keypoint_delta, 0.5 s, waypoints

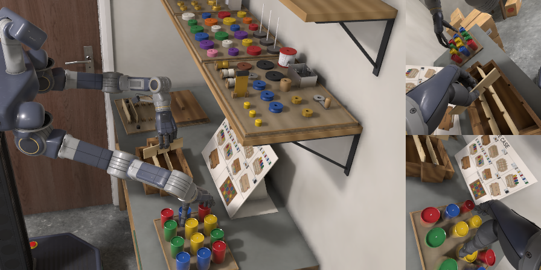R 24 1079 1129, 0 100 0, 55 0 84, 96, tips 15 -12 123, 21 106 124, 4 106 125, -13 107 122, -28 104 102. L -106 1058 1482, -1 100 5, -28 -5 96, 0, tips 17 -42 123, 21 -57 123, 4 -54 122, -10 -40 66, -22 -39 60. Base. Camera 2026, 3 56 83, 100 -5 0

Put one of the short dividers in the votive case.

R500499501t500500500 L514501451505499501499499500t502486494i500507497m501506497r500500500l500500501 B500500500
